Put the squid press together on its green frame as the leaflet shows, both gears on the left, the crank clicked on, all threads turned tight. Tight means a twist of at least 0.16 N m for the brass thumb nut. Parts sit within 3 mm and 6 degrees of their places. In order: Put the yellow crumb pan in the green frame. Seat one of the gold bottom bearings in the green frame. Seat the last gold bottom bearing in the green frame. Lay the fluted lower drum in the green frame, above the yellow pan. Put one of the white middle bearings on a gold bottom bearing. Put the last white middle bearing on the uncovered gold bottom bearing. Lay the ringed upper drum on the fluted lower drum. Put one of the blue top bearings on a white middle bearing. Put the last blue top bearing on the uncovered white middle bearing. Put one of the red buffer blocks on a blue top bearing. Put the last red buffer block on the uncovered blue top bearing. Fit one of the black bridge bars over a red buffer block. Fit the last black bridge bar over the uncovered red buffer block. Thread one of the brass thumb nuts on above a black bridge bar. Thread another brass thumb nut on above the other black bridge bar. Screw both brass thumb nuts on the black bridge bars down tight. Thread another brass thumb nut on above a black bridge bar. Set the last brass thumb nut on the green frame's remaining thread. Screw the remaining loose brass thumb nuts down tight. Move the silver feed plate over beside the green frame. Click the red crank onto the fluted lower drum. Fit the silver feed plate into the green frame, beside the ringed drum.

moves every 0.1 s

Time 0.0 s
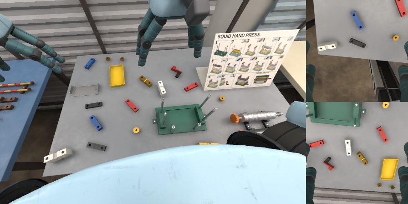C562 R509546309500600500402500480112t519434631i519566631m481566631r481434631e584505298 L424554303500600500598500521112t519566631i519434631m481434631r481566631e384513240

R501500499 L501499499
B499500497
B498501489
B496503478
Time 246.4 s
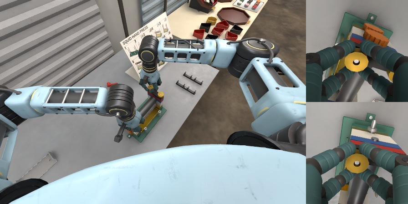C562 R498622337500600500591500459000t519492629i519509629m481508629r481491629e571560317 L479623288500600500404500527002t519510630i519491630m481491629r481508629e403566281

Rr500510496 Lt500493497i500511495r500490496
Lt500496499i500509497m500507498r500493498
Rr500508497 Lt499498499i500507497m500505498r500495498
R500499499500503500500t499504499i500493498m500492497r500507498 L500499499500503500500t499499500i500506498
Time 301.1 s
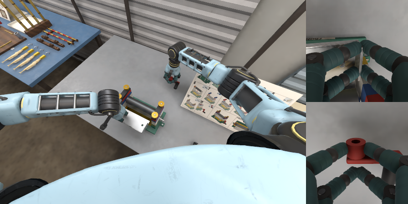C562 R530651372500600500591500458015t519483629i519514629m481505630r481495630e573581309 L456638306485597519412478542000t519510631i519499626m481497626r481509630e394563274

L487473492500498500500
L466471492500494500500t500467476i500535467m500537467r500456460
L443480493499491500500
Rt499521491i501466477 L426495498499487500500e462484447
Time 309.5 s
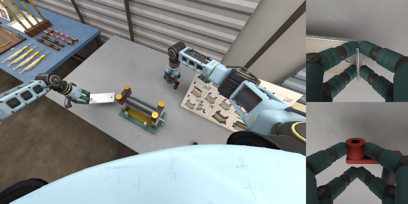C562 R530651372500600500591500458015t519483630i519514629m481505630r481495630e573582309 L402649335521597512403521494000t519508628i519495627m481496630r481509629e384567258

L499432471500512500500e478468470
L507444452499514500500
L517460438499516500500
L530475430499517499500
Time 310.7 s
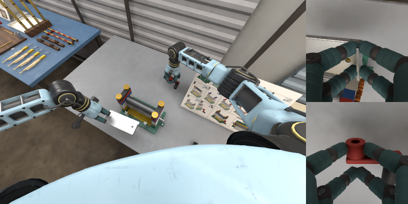C562 R530651372500600500591500458015t519483630i519514629m481505630r481495630e572582309 L445633301523597499412521542000t519508628i519495627m481496630r481509629e378560248

L549506525500508499500
L531503517
L516501508
hold
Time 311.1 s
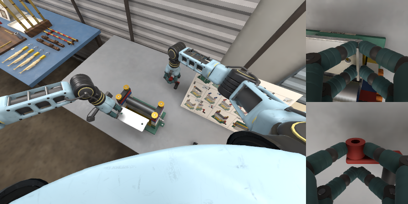C562 R530651372500600500591500458015t519483630i519514629m481505630r481495630e572582309 L455634307523597498414521546000t519508628i519495627m481496630r481509629e384563260

hold
hold
L500499500500500499500
Li500534472m500541455r500458461
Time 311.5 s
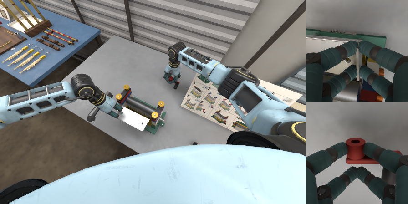C562 R530651372500600500591500458015t519483630i519514629m481505630r481495630e573582309 L455634307523597498414522546000t519508628i519495627m481496630r481509629e384564261

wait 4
L500500498
hold
hold
hold
L503500504499501499500
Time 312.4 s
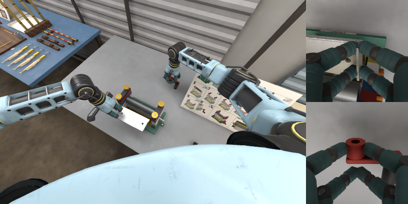C562 R530651372500600500591500458015t519483630i519514629m481505630r481495630e573582309 L455635307524597498414522546000t519508628i519495627m481496630r481509629e384564261

L506501508499502499500
L509502511498503499500t499476485i500534473m500541454
L510502511498503499500
L507501508
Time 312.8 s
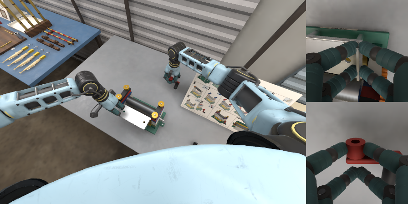C562 R530651372500600500591500458015t519483630i519514629m481505630r481495630e572582309 L458636311524597495416524549000t518508628i519495628m481496630r481509629e387565264

L504500504499501499500
hold
hold
hold
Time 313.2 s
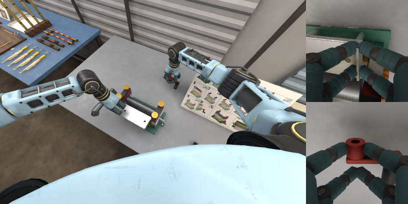C562 R530651372500600500591500458015t519483630i519514629m481505630r481495630e573582309 L458636311525597494416524549000t518508628i519495628m481496630r481509629e388565266

hold
L500500499
L500502499
L500504499
L500506499
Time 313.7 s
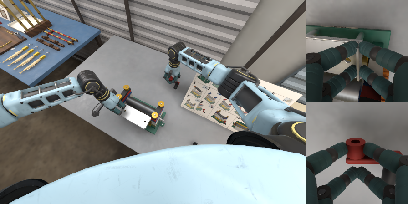C562 R530651372500600500591500458015t519483630i519514629m481505630r481495630e573582309 L458637311525597494416524549000t518508628i519495628m481496630r481509629e388565266

L500506499
L500506499
L500506499
L500506498
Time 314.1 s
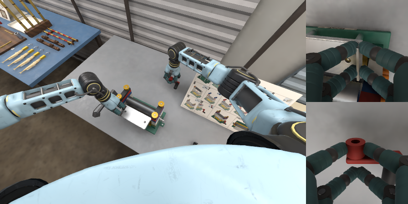C562 R530651372500600500591500458015t519483630i519514629m481505630r481495630e573582309 L458639312525597494416525549000t518508628i519495628m481496630r481509629e388566266

L500506498
L500506499
L500506499
L500506499t500476485i500533474m500541453r500458460
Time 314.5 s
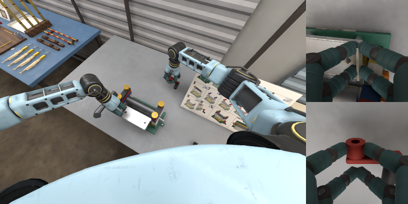C562 R530651372500600500591500458015t519483630i519514629m481505630r481495630e573582309 L458641312525597494416525549000t518508628i519495628m481496630r481509629e389567266

L500505499
hold
hold
L501500498
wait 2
Lt500481490i500527483m500536468r500465474
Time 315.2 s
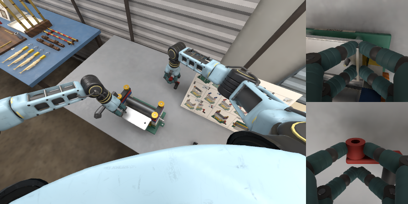C562 R530651372500600500591500458015t519483630i519514629m481505630r481495630e573582309 L458642312525597494416525549000t518508628i519495628m481496630r481509629e389568266

Lt500493497i500510495m500514492r500486493
R501497498 L500499499t500501500i500499500m500499500r500501500
R505486495499498500500 L498490499t500501500i500499500m500499500r500501500
R510471491497495501500 L494478500
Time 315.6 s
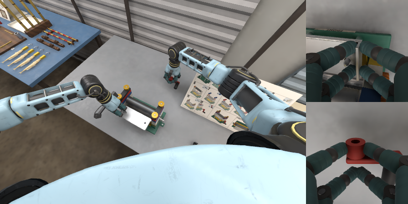C562 R530650371500600500591500458015t519483630i519514629m481505630r481495630e573581309 L458642311525597494416525549002t518510628i519492629m481493631r481511629e389568266

R512452483493488504500 L490460501i500501499
R512439474489481507500 L486447503
R506434462486474510500 L484444504t500498499i500506497m500506497
R499437450483468513500 L482449504i500512495m500512495
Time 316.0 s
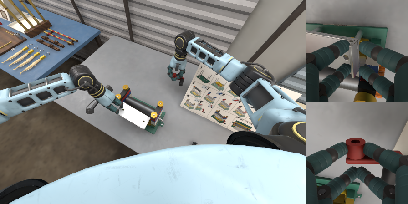C562 R532633365494599491597504474015t519483630i519514629m481505630r481495630e581577308 L454627312525597495416524549006t518510628i519488630m481489632r481510629e384562264

R494448438482464516500e526490492 L487467501t500500501i500505498m500501498r500501501
R496460428481462519500 L494482500t500503502i500497501m500494500r500503501
R503476421482461523500 Lt500505503i500493503m500492502r500504502
R509491417482461526500 L501497499500500501500m500494501
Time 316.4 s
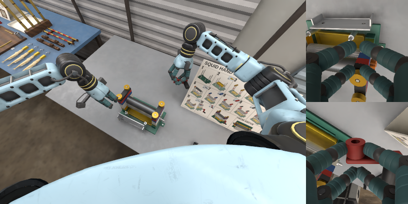C562 R532619343484594469597521512015t519483630i519514629m481505630r481495630e593575304 L452619313525597494416525549005t518511629i519490629m481489630r481512630e384559262

R513507417483462529500 Lt500503502i500495502m500496501e501495503
R514520420483464531500 Lr500502500
R511535425485467532500 Lt500501500r500501500
R505547432486470533500 Lt500501500
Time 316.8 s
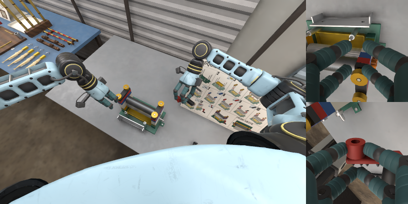C562 R535624317473579445573554542015t519483630i519514629m481505630r481495630e603578292 L452619313525597494416524549012t518514631i519486631m481485631r481515631e384557263

R492557444488474532500
R480561456490478530500
R473556470493484525500
R472545480496489519500
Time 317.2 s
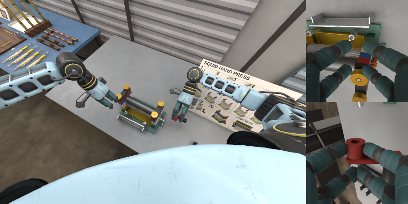C562 R532640303467563429542577549015t519483630i519514629m481505630r481495630e600588287 L452619313525597494416524549013t518515631i519486631m481485631r481515631e384557263

R479529489498494511500
R488515494500497506500
hold
R499501498
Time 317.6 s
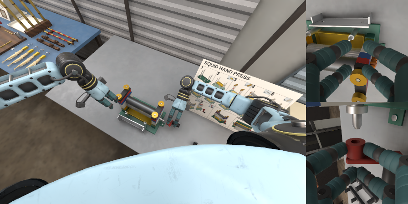C562 R526649299464556425527583549015t519483630i519514629m481505630r481495630e595594287 L452619313525597494416524549013t518515631i519486631m481485631r481515631e384557263

hold
L500499499
R498499501
R494500504501501500500
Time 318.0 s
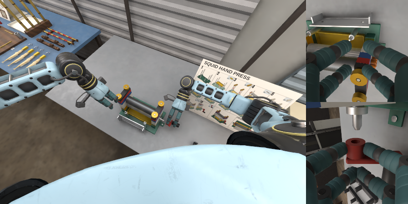C562 R525649299464556425527583549015t519483630i519514629m481505630r481495630e595594287 L452619313525597494416524549013t518515631i519486631m481485631r481515631e384557263

R490500506
R488500507
R487500507
R486500507
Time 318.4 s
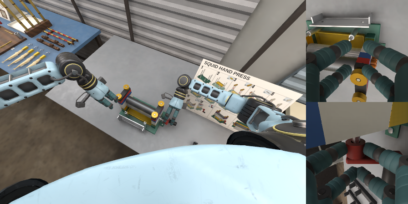C562 R521650302464556426527583549015t519483630i519514629m481505630r481495630e592595289 L452619313525597494416524549013t518515631i519486631m481485631r481515631e384557263

R488500505
R492499503
R496499501
hold
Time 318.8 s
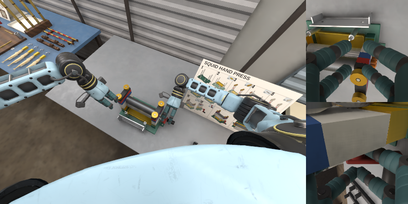C562 R519650303464556426527583549015t519483630i519514629m481505630r481495630e589595290 L452619313525597494416524549013t518515631i519486631m481485631r481515631e384557263

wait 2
Rt500517493i500473485m500473482r500528481
Rt500506498i500490496m500490495r500510495
R499500500t500499500i500501500m500501500r500499500
R498500500t500497500i500503500m500503500r500497500
Rt500499500i500500499m500500499r500499500
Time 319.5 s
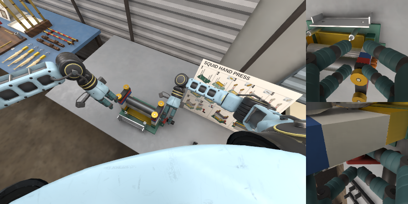C562 R518650303464556426527583550019t519481630i519516630m481507631r481493631e588596291 L452619313525597494416524549013t518515631i519486631m481485631r481515631e384557263

R498499500t500498500i500501500m500501500r500498500
R498499500t500494500i500505500m500508500r500493500
Rt500490501i500511501m500517501r500483500
Rt500494501r500484500
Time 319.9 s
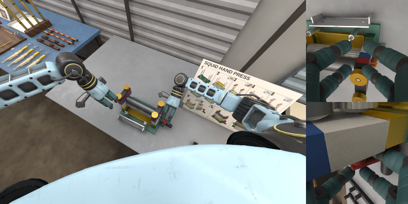C562 R518650303464556426527583550029t519475630i519521630m481513631r481487631e588596291 L452619313525597494416524549013t518515631i519486631m481485631r481515631e384557263

R500500499t500500501i500504501
R501499500
R503496504
R505492509m500501500
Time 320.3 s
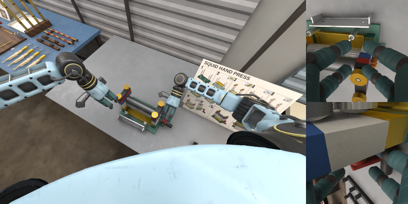C562 R518649304464556426527583550034t519475631i519525631m481524631r481475631e588596291 L452619313525597494416524549013t518515631i519486631m481485631r481515631e384557263

R507489513
R508488514
R506491510
hold
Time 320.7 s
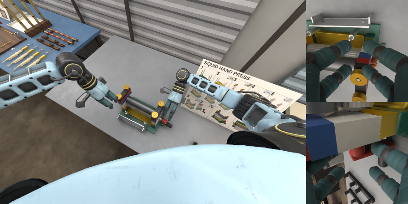C562 R520646308463556426527583550033t519475631i519525631m481524631r481475631e588594293 L452619313525597494416524549013t518515631i519486631m481485631r481515631e384557263

R501498501
hold
hold
R506500496m500499500
